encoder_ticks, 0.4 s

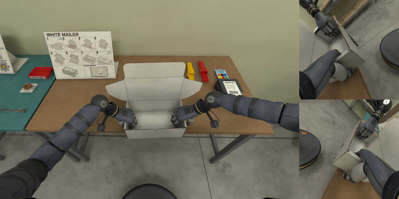R joints 63 48 -97 90 109 -42 -68, 461 -166 835, 0 0 -100, -2 100 0, 33, tips 16 23 125, 21 70 125, 4 70 125, -12 71 122, -28 73 109. L joints 23 28 -37 92 63 -75 -59, 458 113 822, 3 5 -100, -2 100 5, 6, tips 17 -37 122, 21 -57 124, 5 -58 124, -12 -57 121, -28 -58 109. Torso joints 778. Base. Head 0 52. Camera 121 -1 1483, 62 0 -79, 0 -100 0
2766,2599,949,3069,3291,1568,1272,33,16,23,125,21,70,125,4,70,125,-12,71,122,-28,73,109,2310,2363,1632,3096,2766,1196,1379,6,17,-37,122,21,-57,124,5,-58,124,-12,-57,121,-28,-58,109,778,0,0,2048,2048,2640

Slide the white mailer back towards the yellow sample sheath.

2766,2593,950,3061,3295,1564,1270,24,14,28,125,21,66,125,4,66,125,-12,66,122,-28,69,109,2307,2358,1631,3065,2777,1200,1364,0,17,-50,118,21,-52,122,5,-56,123,-12,-56,121,-28,-58,109,777,0,0,2048,2050,2638
